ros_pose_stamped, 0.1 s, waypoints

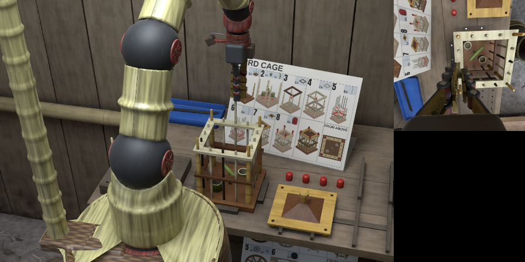R 619 -100 303, -2 0 -100, -100 7 2, 5. Base. Camera -890 -359 1261, 79 20 -58, 22 -97 -4
pose: {position: {x: 0.6191, y: -0.0997, z: 0.3026}, orientation: {x: 0.684, y: -0.730, z: -0.009, w: 0.007}}
gripper: {position: 0.0055}
base: {forward: 0.0000, left: 0.0000, turn_left: 0.000}

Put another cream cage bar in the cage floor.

pose: {position: {x: 0.6187, y: -0.0993, z: 0.2440}, orientation: {x: 0.684, y: -0.730, z: -0.004, w: 0.001}}
gripper: {position: 0.0001}
base: {forward: -0.0002, left: 0.0000, turn_left: 0.000}
